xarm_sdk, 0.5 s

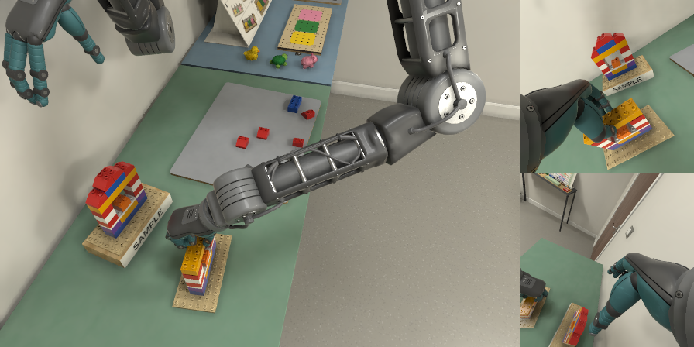R 380 -85 475, 0 0 -100, 100 0 0, 96, tips 15 -12 123, 21 106 124, 4 106 125, -13 107 122. L 385 91 134, 0 0 -100, -35 94 0, 25, tips 15 -26 124, 23 -66 125, 5 -66 125, -11 -43 56. Base. Camera 653 391 800, -56 -31 -77, -47 88 0
right.set_servo_cartesian([379.7, -85.0, 475.0, 180.0, 0.0, 90.0])
right.set_gripper_position(850)
right.move_thumb(14.9, -12.0, 123.1)
right.move_index(21.1, 105.6, 124.2)
right.move_middle(3.9, 106.3, 125.3)
right.move_ring(-12.6, 106.7, 121.6)
left.set_servo_cartesian([384.6, 91.4, 133.9, -180.0, -0.2, -159.6])
left.set_gripper_position(221)
left.move_thumb(14.8, -26.0, 123.8)
left.move_index(23.4, -65.9, 125.4)
left.move_middle(5.3, -66.1, 124.8)
left.move_ring(-10.7, -43.0, 55.5)
base.move(0.0, 0.0, 0.0)

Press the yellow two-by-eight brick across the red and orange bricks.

right.set_servo_cartesian([379.5, -85.1, 475.1, 180.0, 0.0, 90.0])
left.set_servo_cartesian([380.2, 94.1, 119.1, -180.2, -0.2, -159.7])
left.set_gripper_position(88)
left.move_thumb(18.8, -65.0, 106.0)
left.move_index(20.7, -43.8, 117.3)
left.move_middle(5.0, -46.7, 115.9)
left.move_ring(-10.2, -42.6, 55.8)
base.move(0.1, 0.0, 0.0)
